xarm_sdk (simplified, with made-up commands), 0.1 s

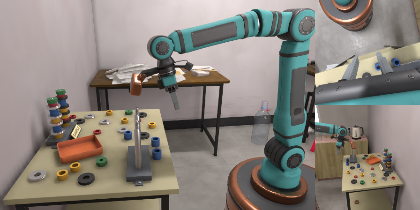R 599 135 167, -29 1 -96, 0 100 1, 48. Camera 669 1002 489, 1 -94 -35, -100 0 -1
arm.set_servo_cartesian([599.0, 134.9, 167.4, 179.5, -16.7, 179.9])
arm.set_gripper_position(371)

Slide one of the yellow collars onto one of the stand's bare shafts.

arm.set_servo_cartesian([636.9, 85.5, 137.8, 180.1, -19.2, 180.2])
